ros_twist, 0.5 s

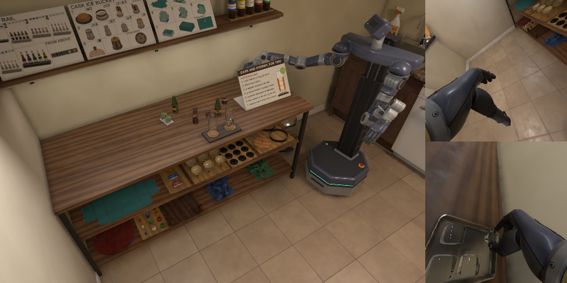R 427 -805 37, -11 -24 -97, 83 -56 4, 15, tips 15 27 124, 15 69 125, 7 44 65, -10 41 58, -22 41 52. L 380 311 63, 1 -4 -100, -100 4 -1, 96, tips 15 12 123, 21 -106 124, 4 -106 125, -13 -107 122, -28 -104 102. Base. Camera 2005 859 1328, -43 -61 -67, -80 60 -3

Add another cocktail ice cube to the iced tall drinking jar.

right_twist: {linear: {x: 0.005, y: 0.016, z: 0.160}, angular: {x: 0.00, y: 0.00, z: 0.00}}
right_gripper: {position: 0.000}
right_thumb: {thumb_x: 0.000, thumb_y: 0.000, thumb_z: 0.000}
right_index: {index_x: 0.000, index_y: 0.000, index_z: 0.000}
right_middle: {middle_x: 0.000, middle_y: 0.002, middle_z: -0.001}
right_ring: {ring_x: -0.002, ring_y: 0.003, ring_z: -0.003}
right_little: {little_x: 0.000, little_y: 0.002, little_z: -0.002}
left_twist: {linear: {x: 0.000, y: 0.000, z: 0.000}, angular: {x: 0.00, y: 0.00, z: 0.00}}
left_gripper: {position: 0.096}
left_thumb: {thumb_x: 0.000, thumb_y: 0.000, thumb_z: 0.000}
left_index: {index_x: 0.000, index_y: 0.000, index_z: 0.000}
left_middle: {middle_x: 0.000, middle_y: 0.000, middle_z: 0.000}
left_ring: {ring_x: 0.000, ring_y: 0.000, ring_z: 0.000}
left_little: {little_x: 0.000, little_y: 0.000, little_z: 0.000}
cmd_vel: {linear: {x: 0.000, y: 0.000}, angular: {z: 0.000}}
